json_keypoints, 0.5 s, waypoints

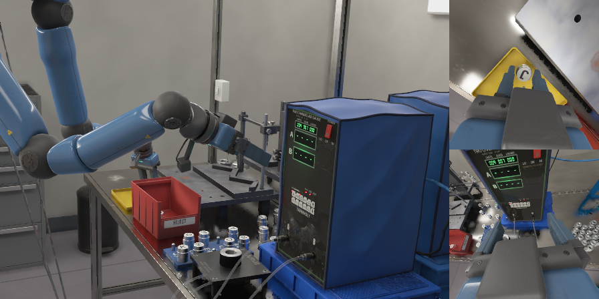R 721 -107 398, 60 64 -49, 73 -69 0, 94. L 214 664 48, 9 29 -95, 96 -28 0, 39. Base. Camera 925 -1306 707, -21 95 -24, 97 22 4
{"right": {"points": [649.2, -183.5, 456.3, 679.7, -68.1, 398.0, 762.7, -146.3, 398.1]}, "left": {"points": [203.8, 629.4, 162.5, 242.6, 656.1, 48.2, 185.7, 672.8, 48.2]}, "base": [0.0, 0.0, 0.000]}

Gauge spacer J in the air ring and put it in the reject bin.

{"right": {"points": [649.4, -183.6, 456.2, 679.9, -68.2, 397.9, 762.8, -146.4, 398.0]}, "left": {"points": [203.9, 629.4, 162.3, 224.0, 661.7, 48.0, 204.5, 667.4, 48.0]}, "base": [0.1, -0.1, 0.000]}
